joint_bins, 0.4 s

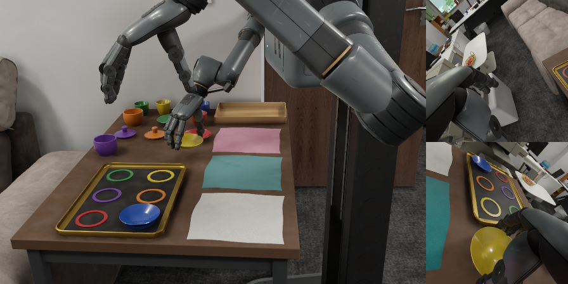R joints -9 77 -45 141 16 -35 33, 352 -163 54, 3 2 -100, 73 68 4, 87, tips 19 0 123, 29 106 123, 6 101 125, -17 94 122. L joints -12 66 47 132 78 -96 21, 415 442 389, 0 0 -100, -100 0 0, 96, tips 17 13 122, 29 -106 123, 6 -107 125, -18 -107 121. Torso joints 660. Base. Camera 377 1150 584, -7 -92 -38, -100 9 -4

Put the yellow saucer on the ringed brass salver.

164 71 106 113 117 77 135 192 128 128 128 128 128 128 128 127 128 128 128 128 128 128 128 128 128 128 128 255 128 128 128 128 128 128 128 128 128 128 128 128 128 128 128 128
